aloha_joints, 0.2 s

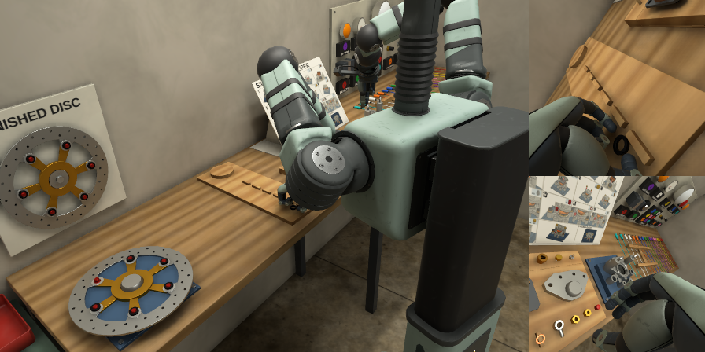R joints 159 25 29 122 67 -11 32, 454 -300 1071, 0 0 -100, 62 -79 0, 23, tips 13 21 104, 20 58 105, 5 57 105, -9 34 55. L joints 122 -15 47 132 63 25 59, 374 55 860, -1 0 -100, -98 -18 1, 19, tips 14 -17 91, 14 -61 91, 6 -37 62, -8 -34 55. Torso joints 724. Base. Camera -409 618 1511, 75 -45 -49, -55 -83 -8
[2.135, -0.258, 0.813, 2.297, 1.094, 0.434, 1.038, 0.24, 0.014, -0.017, 0.091, 0.014, -0.061, 0.091, 0.006, -0.037, 0.062, -0.008, -0.034, 0.055, 2.770, 0.432, 0.512, 2.126, 1.177, -0.185, 0.553, 0.29, 0.013, 0.021, 0.104, 0.020, 0.058, 0.105, 0.005, 0.057, 0.105, -0.009, 0.034, 0.055, 0.724, 0.000, 0.000, 0.000]

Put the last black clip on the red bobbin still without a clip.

[2.132, -0.257, 0.812, 2.295, 1.090, 0.434, 1.033, 0.20, 0.014, -0.021, 0.091, 0.014, -0.058, 0.092, 0.006, -0.037, 0.062, -0.008, -0.034, 0.055, 2.769, 0.432, 0.511, 2.125, 1.177, -0.185, 0.553, 0.29, 0.012, 0.021, 0.105, 0.020, 0.058, 0.105, 0.005, 0.058, 0.105, -0.009, 0.034, 0.055, 0.724, 0.000, 0.000, 0.000]
